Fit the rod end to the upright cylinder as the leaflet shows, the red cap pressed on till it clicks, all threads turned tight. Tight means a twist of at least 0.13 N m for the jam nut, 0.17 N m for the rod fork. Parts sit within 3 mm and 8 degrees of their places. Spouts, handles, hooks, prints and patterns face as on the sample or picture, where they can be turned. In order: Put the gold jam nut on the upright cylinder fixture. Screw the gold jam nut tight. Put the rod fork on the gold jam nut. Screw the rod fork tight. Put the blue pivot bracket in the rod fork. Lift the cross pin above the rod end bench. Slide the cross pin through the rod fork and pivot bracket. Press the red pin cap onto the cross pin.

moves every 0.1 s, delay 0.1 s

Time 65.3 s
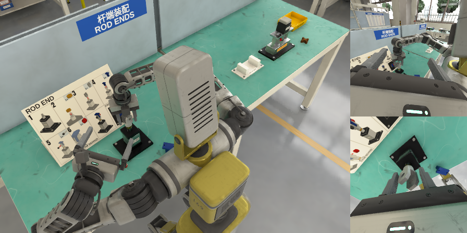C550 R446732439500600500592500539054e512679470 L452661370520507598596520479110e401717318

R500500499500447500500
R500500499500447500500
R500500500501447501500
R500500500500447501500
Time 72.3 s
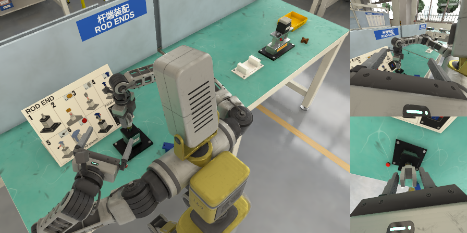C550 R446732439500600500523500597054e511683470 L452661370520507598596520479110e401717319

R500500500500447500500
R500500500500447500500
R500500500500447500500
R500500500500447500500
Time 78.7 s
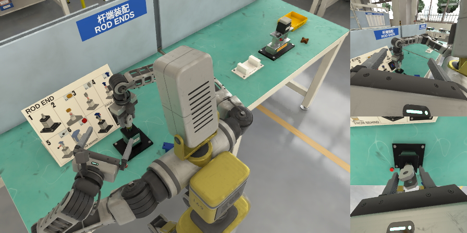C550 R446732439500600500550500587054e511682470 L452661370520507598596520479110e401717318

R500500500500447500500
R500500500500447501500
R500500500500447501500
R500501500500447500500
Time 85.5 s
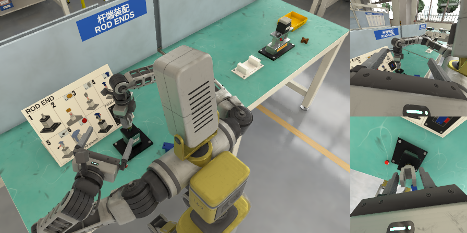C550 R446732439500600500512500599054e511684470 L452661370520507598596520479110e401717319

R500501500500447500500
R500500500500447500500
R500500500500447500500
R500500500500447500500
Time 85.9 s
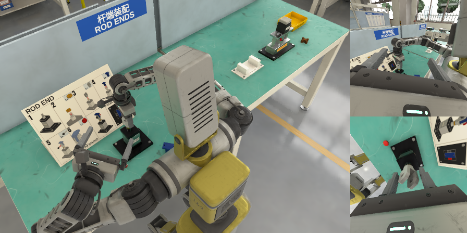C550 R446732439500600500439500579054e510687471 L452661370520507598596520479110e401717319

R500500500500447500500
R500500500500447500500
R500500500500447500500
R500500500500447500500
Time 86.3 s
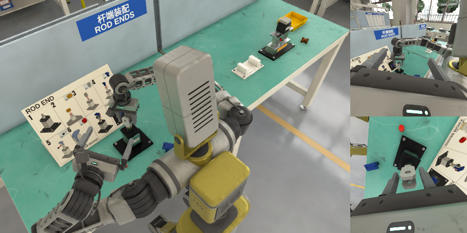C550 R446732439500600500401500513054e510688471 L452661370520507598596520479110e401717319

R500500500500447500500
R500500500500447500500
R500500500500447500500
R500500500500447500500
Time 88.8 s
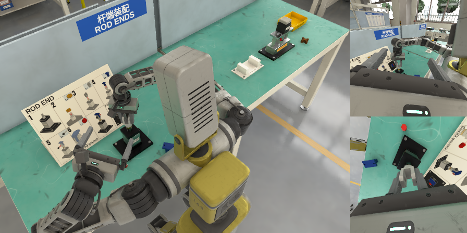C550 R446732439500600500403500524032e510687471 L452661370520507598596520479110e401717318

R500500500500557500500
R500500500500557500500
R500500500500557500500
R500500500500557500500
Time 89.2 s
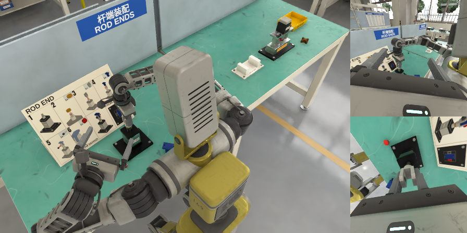C550 R446732439500600500453500588032e510686470 L452661370520507598596520479110e401717318

R500500500500557500500
R500500500500557500500
R500500500500556500500
R500500500500556500500
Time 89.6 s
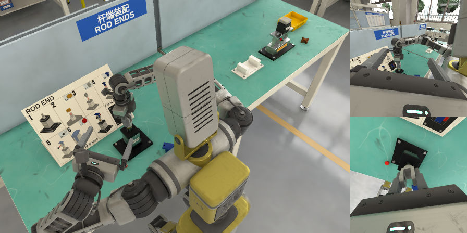C550 R446732439500600500535500594032e511684470 L452661370520507598596520479110e401717318

R500500500500557500500
R500500500500557500500
R500500500500557500500
R500500500500557500500
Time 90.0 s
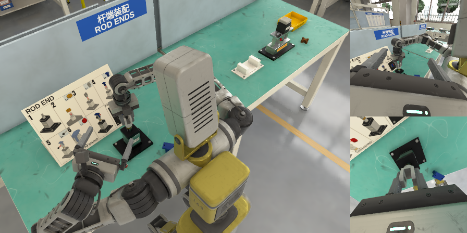C550 R446733439500600500593500537032e511681470 L452661370520507598596520479110e401717318

R500500500500557500500
R500500500500557500500
R500500500500553500500
R500500500500533500500
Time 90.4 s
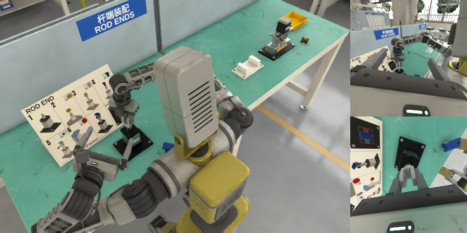C550 R446733439500600500590500456032e511678469 L452661370520507598596520479110e401717318

R500500500500512500500
hold
hold
R500500500500500500522
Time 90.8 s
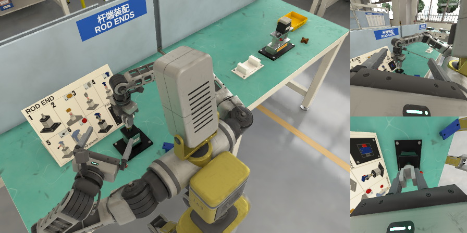C550 R446733439500600500580500439032e512677469 L452661370520507598596520479110e401717318

hold
hold
hold
R500500500500496500500
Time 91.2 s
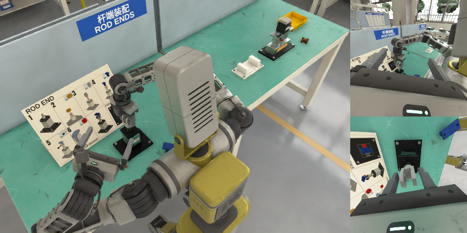C550 R446733439500600500579500439054e512677469 L452661370520507598596520479110e401717318

R500500500500478500500
R500500500500459500500
R500500500500449501500
R500501500500447500500
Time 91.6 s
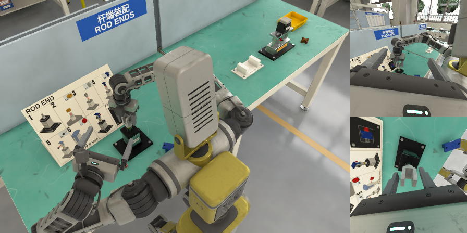C550 R446733439500600500597500476054e511679469 L452661370520507598596520479110e401717318

R500500500500447500500
R500500500500447500500
R500500500500447500500
R500500500500447500500
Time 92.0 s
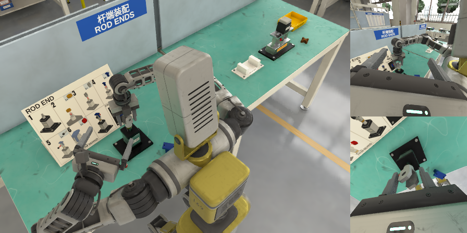C550 R446733439500600500586500551054e511682470 L452661370520507598596520479110e401717318

R500500500500447500500
R500500500500447501500
R500500500500447501500
R500500500500447500500
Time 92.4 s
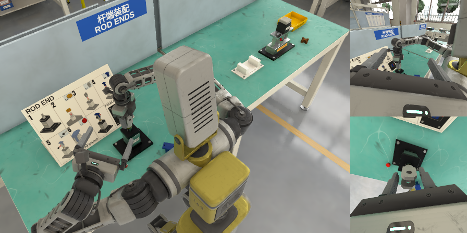C550 R446733439500600500524500597054e511684470 L452661370520507598596520479110e401717318

R500501500501446500500
R500500500501446500500
R500500500500447500500
R500500500500447500500
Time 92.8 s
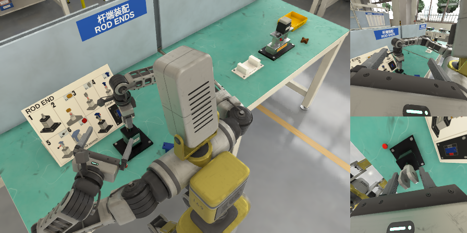C550 R446733439500600500448500585054e510686471 L452661370520507598596520479110e401717318

R500500500500447500500
R500500500500447500500
R500500500500447500500
R500500500500447500500
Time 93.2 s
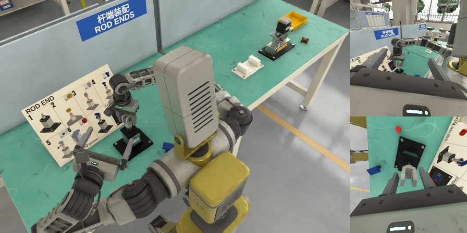C550 R446733439500600500403500524054e510688471 L452661370520507598596520479110e401717318

R500500500500447500500
R500500500500447500500
R500500500500447500500
R500500500500450500500
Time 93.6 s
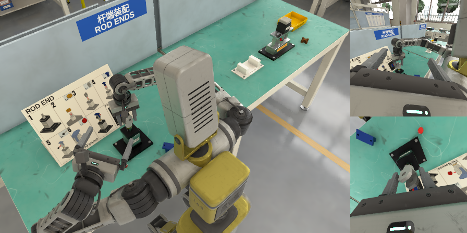C550 R446733439500600500414500448054e510690471 L452661370520507598596520479110e401717318

R500500500500469500500
R500500500500489500500
R500500500500498500500
R500500500500500500475
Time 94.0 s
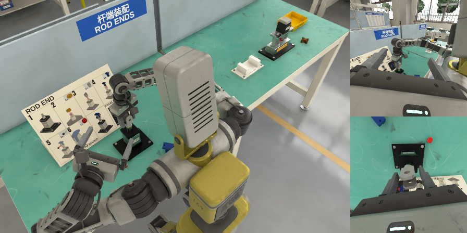C550 R446733439500600500440500420054e510691471 L452661370520507598596520479110e401717318

hold
hold
R500500500500500500495
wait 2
R500500500500504500500
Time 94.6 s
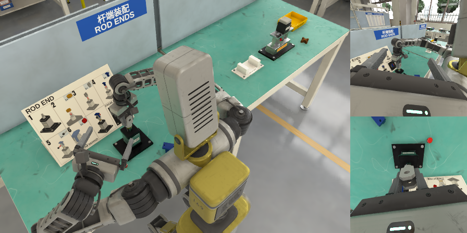C550 R446733439500600500440500420032e509691471 L452661370520507598596520479110e401717318

R500500500500523500500e501495500
R500500500500543500500
R500500500500552500500
R500500500500554500500
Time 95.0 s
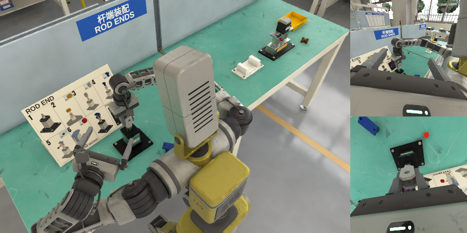C550 R446733439500600500417500444032e510689471 L452661370520507598596520479110e401717318

R500500500500555500500
R500500500500555500500
R500500500500554500500
R500500500500554500500
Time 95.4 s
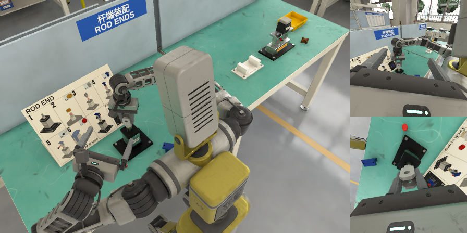C550 R446733439500600500402500521032e510688471 L452661370520507598596520479110e401717318

R500500500500555500500
R500500500500555500500
R500500500500555500500
R500500500500555500490
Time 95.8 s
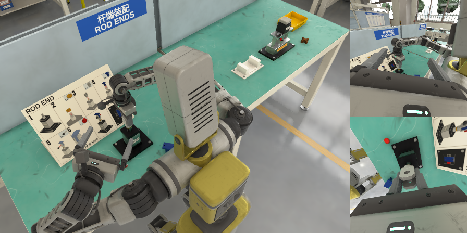C550 R446733439500600500447500585032e510686471 L452661370520507598596520479110e401717318

R500500500500555500500
R500500500500554500500
R500500500500549500500
R500500500500542500500
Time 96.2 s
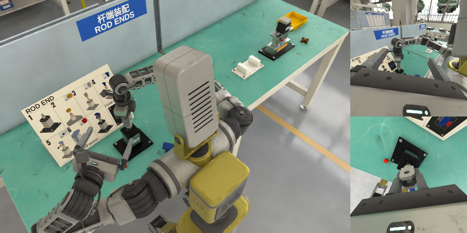C550 R446733439500600500524500597032e510684470 L452661370520507598596520479110e401717318

R500500500500533500500
R500500500500525500500
R500500500500520500500
R500500500500517500500
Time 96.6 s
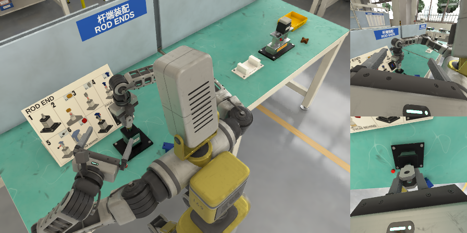C550 R446733439500600500568500573032e511683470 L452661370520507598596520479110e401717318

R500500500500510501500
hold
R500500500500504500500
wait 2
R500500500500503500524
R500500500500502500500
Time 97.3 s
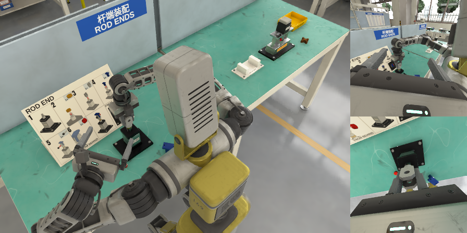C550 R446733439500600500577500564032e511683470 L452661370520507598596520479110e401717318

hold
hold
hold
R500499500 L499500502500500500468
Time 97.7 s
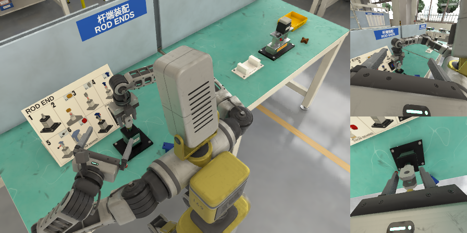C550 R446733439500600500578500563056e511683470 L452661370520507598596520479110e401717318

R500490500 L494502514497500500500
R500479501 L488504528494499500500
R502470506501500501500 L483505539492499501500
R505468514502501502478 L481505545492499501500
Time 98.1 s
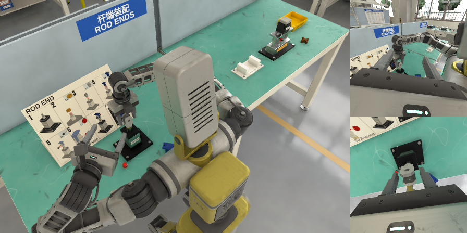C550 R446728439500600500578500562056e511681470 L450662376520511597596519478078e401717317

R509481528503502502500e518487508 L480506547491499500500e500481488
R513499540504503502500 L480506546491499500500e496478498
R515509546505503503500 L479506546492499501500e492480514
R516513547505503503500 L479507546491498501500e489482530
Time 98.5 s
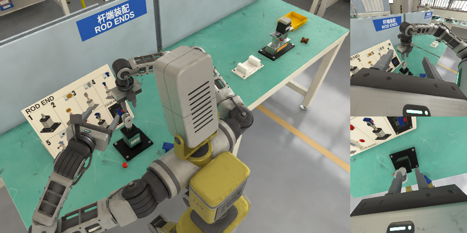C550 R450721450497600505580499560034e518676473 L442665395519525595596517476078e401710314

R516514547505503503500 L483510547490498501500e488487541
R517515548505503503500 L487515549488498501500
R517515549505503503500 L494523547487498501500
R517515549505503503500 L502531542486498501500
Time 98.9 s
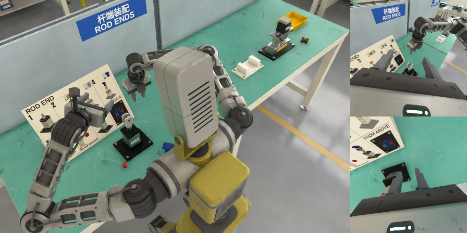C550 R457726470493599512582499557034e531680480 L434669415517539590596514476078e396704330

R517515548505503503500 L511538534485498501500
R518514548506504502500 L520543525485499501500
R518514548506504503500 L526545516486499500500
R518513548505503503500 L530545509487498500500
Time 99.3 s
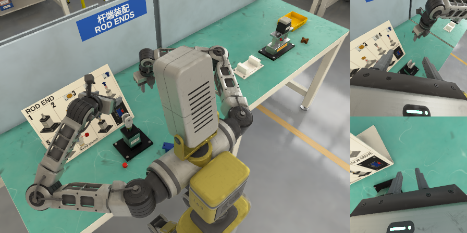C550 R464733491490597520585498552034e542685484 L439685430514558580596511475078e396702346

R519512548505503503500 L533544504488498501500
R520511549505503503500 L534543500489499501500
R521511548505503503500 L534542496490499501500
R521510548505503503500e517505501 L535542495490499500500
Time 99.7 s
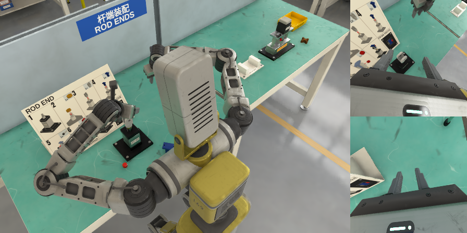C550 R474739515486595528588498548034e553690485 L454707432512573567597507476078e399705359

R522509548506503503500 L535542495490500500500
R523507548506503503500 L535542494490500500500
R523508547505503503500 L535542494490499501500
R523507547505504503500 L535541494490499501500
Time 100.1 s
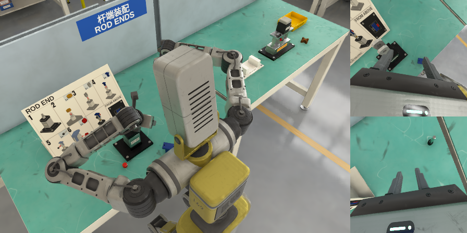C550 R482742533484592535590498544034e558692486 L467723430511581557597504476078e403708368

R523507547506504503500 L535541494490499500500
R522508546506503503500 L534541494490499500500
R518511540505503503500 L530538496491499500500
R512515531504502502500 L524534497493500500500
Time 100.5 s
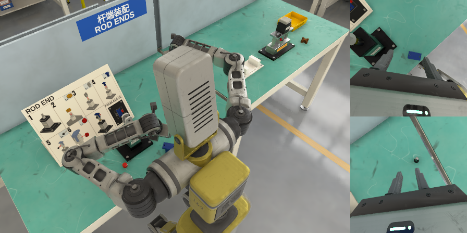C550 R494746555482588544592499539034e559696486 L484743427509590543597501477078e414716384

R505516518503502502500 L515527498494500500500
R500514508 L506519500496500500500
R499509503502501501500 L501511501498500500500
R499504501501500500500
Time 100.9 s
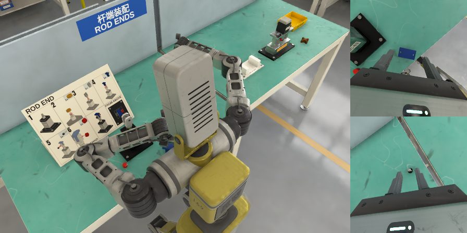C550 R496752562481586547593500537034e558699486 L489752427508593537597500478078e418720387

hold
hold
L500508502
L500517504
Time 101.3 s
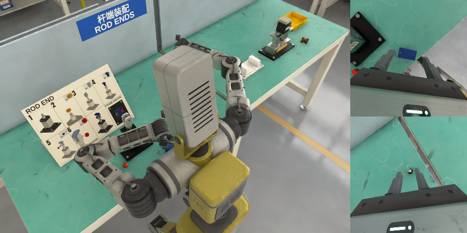C550 R495753562481586548593500537034e558700486 L489754427508593536597500478078e418720386

L500521505
L500520504
L500516503
L500511502
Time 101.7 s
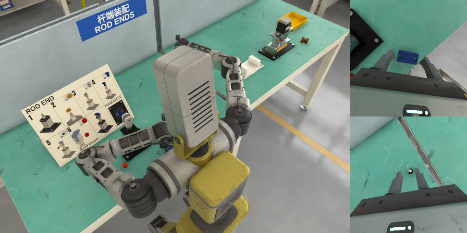C550 R495753562481586548593500537034e558700486 L489761429508593536597500478078e418724385

hold
hold
L500500500
L500500500500500500473
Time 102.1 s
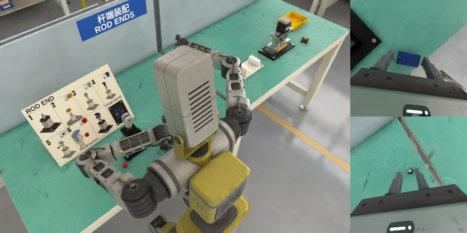C550 R495753562481586548593500537034e558699486 L489764429508593536597500478078e418725384

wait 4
L500500500500500500493
hold
hold
L500490500500498500500
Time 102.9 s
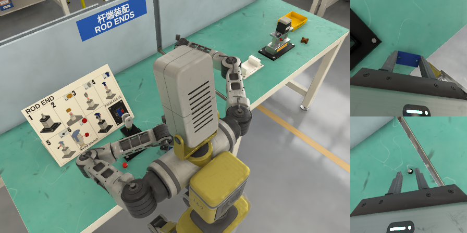C550 R495753562481586548593500537034e558700486 L489764429508593536597500478056e418725384

L499478500500495500500
L496465499499491500500
L489458497499487500500
L478458494499484499500e488465500
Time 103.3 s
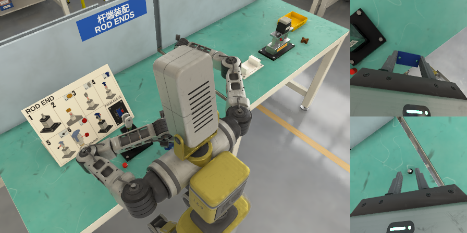C550 R495753562481586548593500537034e558700486 L488754429505593536599500487056e419722387

L468462492498483499500e477452489
L462464491498483500500e474454480
L460466490498483500500e478459475
L461465492498482500500e480458472
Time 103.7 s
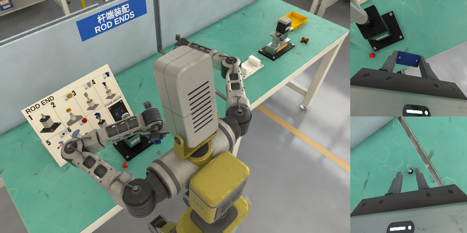C550 R495753562481586548593500537034e558700486 L474738425497594534599499512056e411705383

L464462495498482499500e486457473
L470458500498482499500e495456480
L476456504498482500500e501456486
L483454509498482500500e508453491
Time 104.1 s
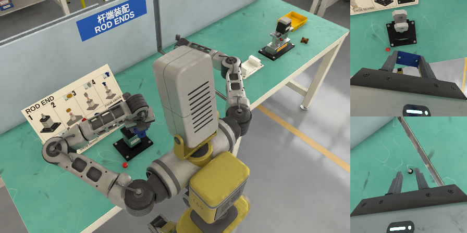C550 R495753562481586548593500537034e558700486 L460722424490595529593499538056e405688373

L487455512498483500500e513454494
L489464514499485500500e514463497
L490476514499486500500e511477501
L491491511499490500500e505492503
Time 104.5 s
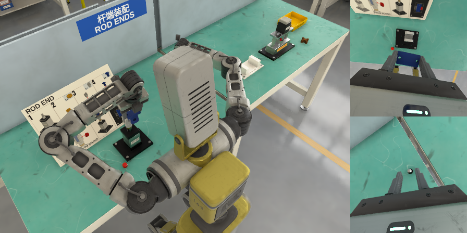C550 R496753562481586548593500537034e558700486 L454705429484596523581500559056e410669370

L493503508500494500500e501501503
L496505504e499502501
hold
L500499500
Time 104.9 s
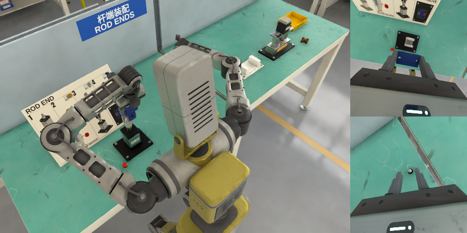C550 R495753562481586548593500537034e558700486 L452705432482596521576500565056e411668371

hold
L499499501
L494501507498501498500
L488503515496501497500
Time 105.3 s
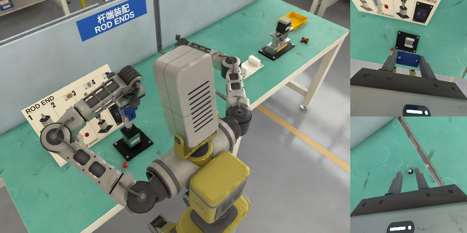C550 R495753562481586548593500537034e558699486 L451705433482596521576500565056e411668371

L483505519495501496500
L483506519496502496500
L488507514497502497500
L494509508
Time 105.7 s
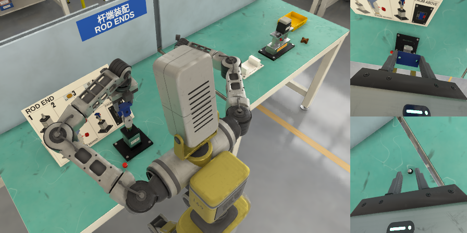C550 R495753562481586548593500537034e558699486 L445708440489598514578500563056e411671374

L498508503
L500506500500500500500
L499503501
L498501502
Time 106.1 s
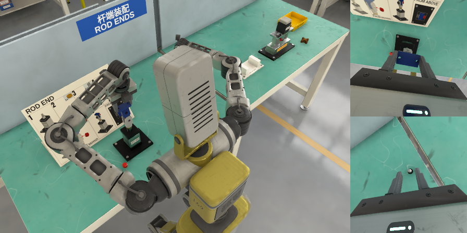C550 R495753562481586548593500537034e558699486 L444712442489598514578500563056e411674376

L499500501503500502500
L501502499506500505500
L502504498509500508500
L503506497511500509500
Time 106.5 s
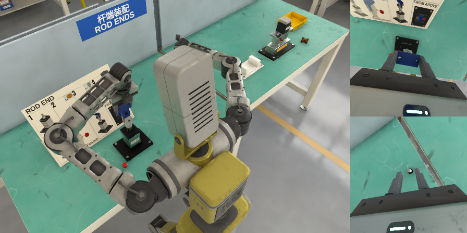C550 R496753562481586548593500537034e558699486 L444713442485597518578500563056e410674375

L502511497509500507500
L501513498505500504500
L500513499
L500510499501500501500
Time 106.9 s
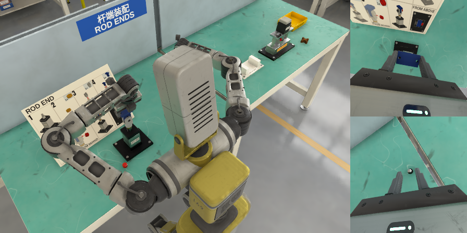C550 R495753562481586548593500537034e558699486 L445718441477593529578500563056e409674372

L500507500
L500504500
L500502500
hold
